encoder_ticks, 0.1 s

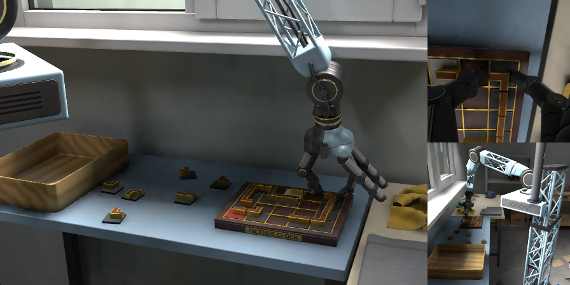R joints -10 68 -19 88 56 27 4, 814 -26 51, 15 8 -99, 62 -79 3, 38, tips 0 -32 176, 30 120 162, 0 29 178, -30 122 159. Torso joints 692. Camera -61 -992 624, 47 82 -33, 86 -51 -3
1939,2818,1829,3052,2680,2350,2099,38,0,-32,176,30,120,162,0,29,178,-30,122,159,692

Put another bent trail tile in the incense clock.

1930,2798,1824,3074,2675,2352,2097,38,0,-32,176,30,125,158,0,29,178,-30,125,157,692
